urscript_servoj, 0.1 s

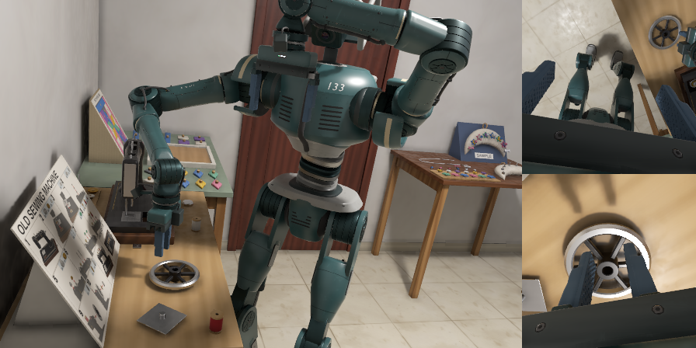R joints 69 48 -98 101 -109 71 -51, 425 -222 75, 0 0 -100, -95 -31 0, 32. L joints 127 20 -97 88 -56 97 -111, 414 44 486, 0 0 -100, 0 -100 0, 110. Torso joints 447. Base. Camera 1227 407 641, -86 -41 -32, -46 88 13
servoj([1.2053, 0.8375, -1.7043, 1.7575, -1.9059, 1.2307, -0.8933]) # right
rq_move(181) # right
servoj([2.2139, 0.3420, -1.6970, 1.5435, -0.9705, 1.6854, -1.9440]) # left
rq_move(0) # left
set_torso([0.447])
set_base([0.000, 0.000, 0.0000])

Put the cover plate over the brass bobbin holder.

servoj([1.2043, 0.6733, -1.6717, 1.5670, -1.8732, 1.2471, -0.8504]) # right
set_base([0.000, 0.000, -0.0003])
